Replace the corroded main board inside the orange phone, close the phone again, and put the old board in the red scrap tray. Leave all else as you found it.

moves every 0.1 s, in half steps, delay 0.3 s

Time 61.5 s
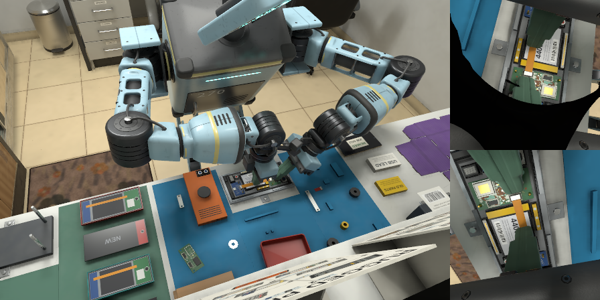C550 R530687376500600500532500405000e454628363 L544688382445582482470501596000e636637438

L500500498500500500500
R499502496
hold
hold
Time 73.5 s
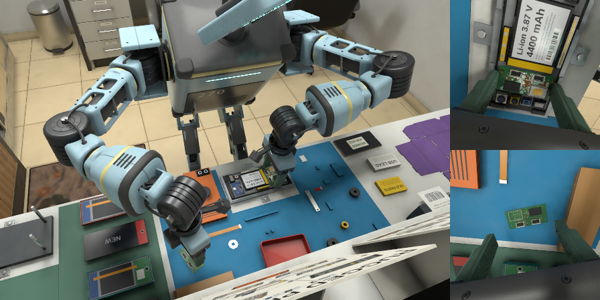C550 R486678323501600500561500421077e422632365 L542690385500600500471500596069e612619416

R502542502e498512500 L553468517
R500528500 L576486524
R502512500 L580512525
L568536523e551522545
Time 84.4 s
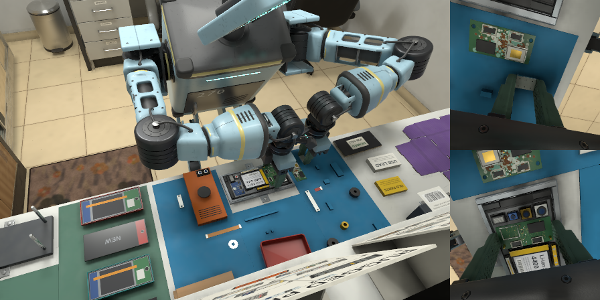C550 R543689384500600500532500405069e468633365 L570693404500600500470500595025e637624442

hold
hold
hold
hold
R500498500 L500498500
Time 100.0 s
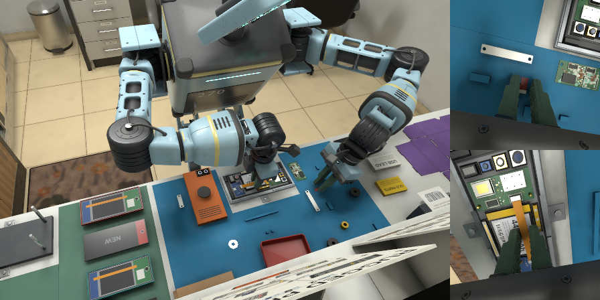C550 R530688376500600500532500405014e455632362 L575689375468594490470500596015e639633443

R500494500
hold
hold
R500500500500500500487
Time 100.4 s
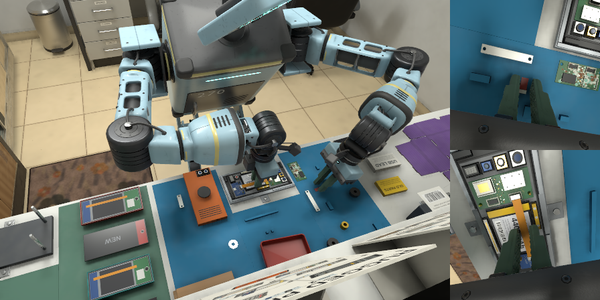C550 R530686376500600500532500405014e455631363 L575689375467594490470500596015e639633443

hold
hold
hold
hold
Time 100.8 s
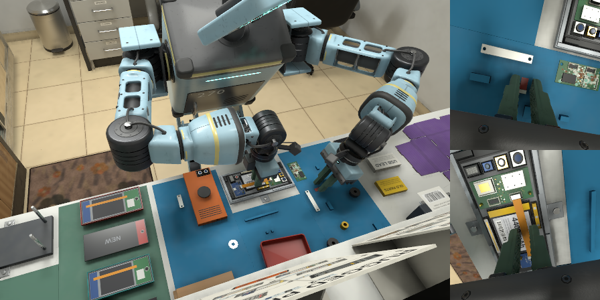C550 R530686376500600500532500405002e455631363 L575689375467594490470500596015e639633443

R500506500
R500510500
R500514500
R500516500
R500518500
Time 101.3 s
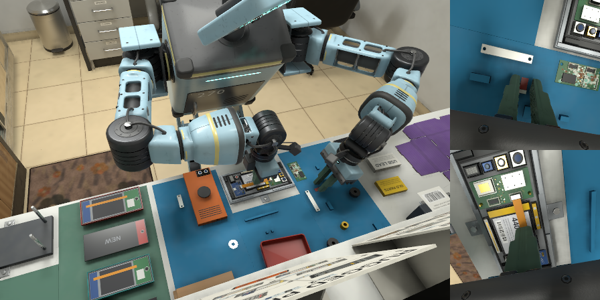C550 R530687376500600500532500405000e455632362 L575689375467594490470500596015e639633443

R500524500
hold
hold
hold
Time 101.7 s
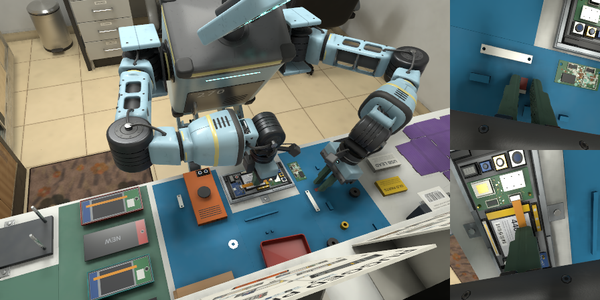C550 R530688376500600500532500405000e455632362 L575689375468594490470500596015e639633443

L500502500500502500500
L500504500
L502508500500502500500
L502510498
L502512498
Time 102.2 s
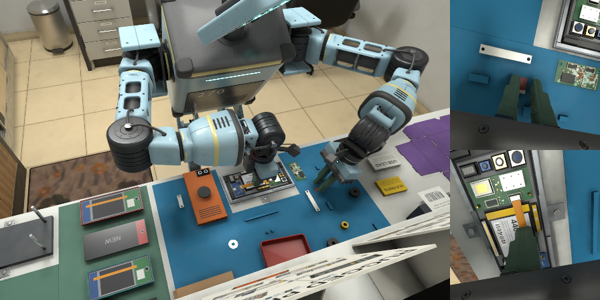C550 R530688376500600500532500405000e455632362 L574689375468594490471500596015e639633443

L500512498
L502512500
L502508500
L502504498
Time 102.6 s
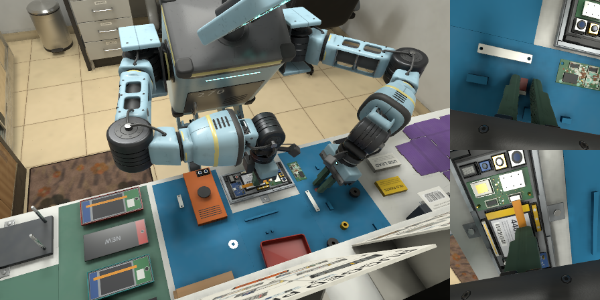C550 R530688376500600500532500405000e455632362 L574691375467594491472500596015e639634443

hold
L500502498500500500497
L502502498500500500496
hold
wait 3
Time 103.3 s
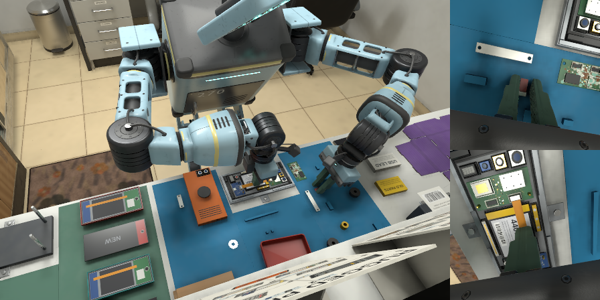C550 R530688376500600499532499405000e455632362 L574692375467594491472500596015e639634443

L500502500500500500497
hold
hold
L502502498
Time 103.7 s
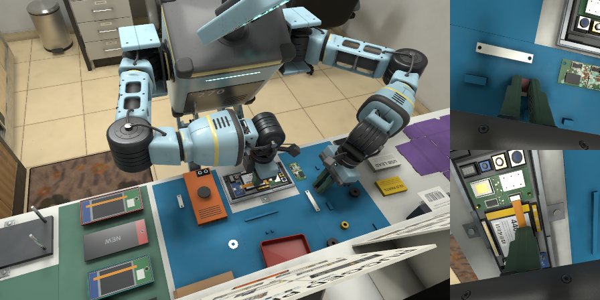C550 R530688376500600499532500405000e455632362 L574692375467594490472500596009e639634443

hold
L502502498500500500496
hold
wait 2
L502504498
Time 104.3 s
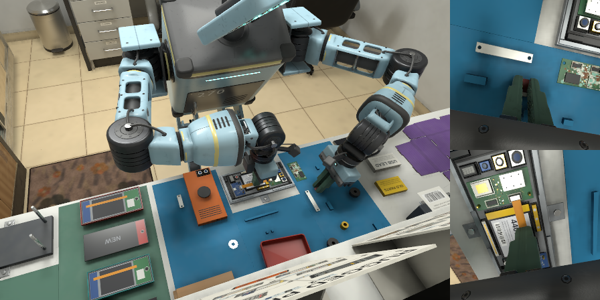C550 R530688376500600499532499405000e455632362 L575692375467594490472500596009e639634443

hold
hold
R502502498500500500500 L502502498
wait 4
L500502500500500500510
L500502500500500500506
hold
